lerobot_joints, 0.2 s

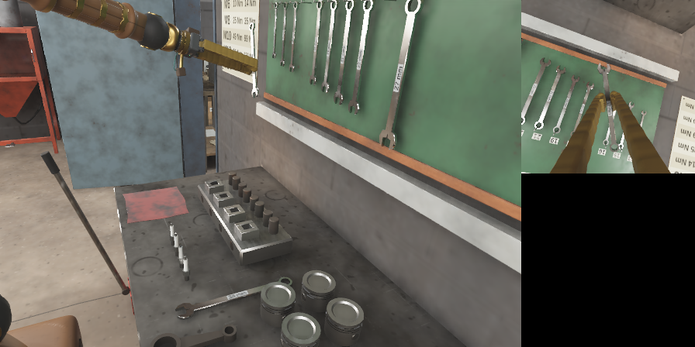R joints -32 -1 108 -83 28 67, 809 323 543, 95 5 -31, -18 89 -41, 12. Camera 345 -759 689, 39 82 -41, 91 -42 4
{"j1.pos": -32.4, "j2.pos": -1.0, "j3.pos": 108.0, "j4.pos": -83.3, "j5.pos": 28.2, "j6.pos": 66.7, "grip.pos": 9}

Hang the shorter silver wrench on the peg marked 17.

{"j1.pos": -31.5, "j2.pos": 0.6, "j3.pos": 106.3, "j4.pos": -89.9, "j5.pos": 28.1, "j6.pos": 81.3, "grip.pos": 0}
